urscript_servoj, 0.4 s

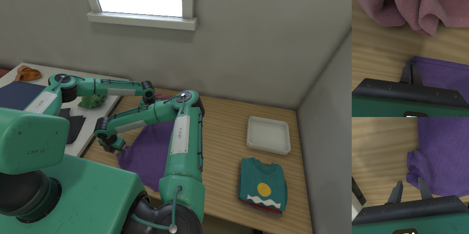R joints 85 -7 -110 99 81 -69 108, 379 166 57, 0 4 -100, 0 -100 -4, 39. L joints 84 18 -111 71 92 -67 54, 674 91 25, -1 0 -100, 0 -100 0, 5. Torso joints 626. Base. Camera 35 -288 871, 60 22 -77, 28 -96 -5
servoj([1.4874, -0.1223, -1.9218, 1.7210, 1.4136, -1.2094, 1.8878]) # right
rq_move(165) # right
servoj([1.4689, 0.3080, -1.9318, 1.2369, 1.6115, -1.1740, 0.9348]) # left
rq_move(244) # left
set_torso([0.626])
set_base([0.000, 0.000, 0.0000])

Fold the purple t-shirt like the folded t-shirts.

servoj([1.4576, -0.1311, -1.9478, 1.7018, 1.3892, -1.2001, 1.8892]) # right
rq_move(240) # left
set_base([0.000, 0.000, -0.0003])
